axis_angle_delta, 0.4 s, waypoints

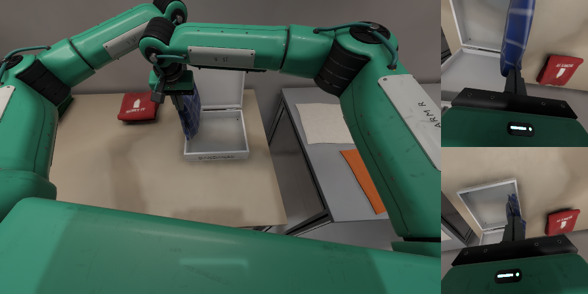R 529 200 1094, 17 5 -98, -18 98 2, 2. L 698 231 1094, 14 4 -99, -18 98 1, 2. Base. Head 8 55. Camera 128 12 1473, 56 8 -82, 14 -99 0

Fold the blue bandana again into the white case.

right position: -1.4 6.8 -0.6; rotation: -1.00 -0.02 0.00 0.6; gripper: 0.0
left position: -1.4 6.9 -0.5; rotation: -0.81 -0.53 0.24 1.1; gripper: 0.1
base: 0.0 0.0 0.0
